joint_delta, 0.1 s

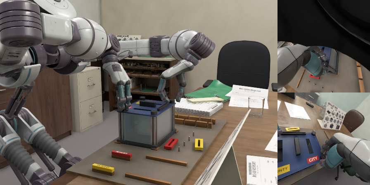R joints 149 38 -105 134 78 -104 137, 586 -111 914, -1 1 -100, 71 -71 -1, 27, tips 21 34 153, 34 81 155, 9 82 155. L joints 129 32 -88 81 129 -98 -94, 729 75 914, 0 0 -100, 84 54 0, 27, tips 22 -33 153, 34 -80 155, 9 -81 155. Torso joints 275. Base. Camera 1177 -1154 1223, -43 88 -21, 90 44 -1

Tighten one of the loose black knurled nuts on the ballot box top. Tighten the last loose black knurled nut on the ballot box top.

R505565496545409603287501t500499500i500501500m500501500 L505559495565490642684499t500499500i500498500m500500500 B500500500
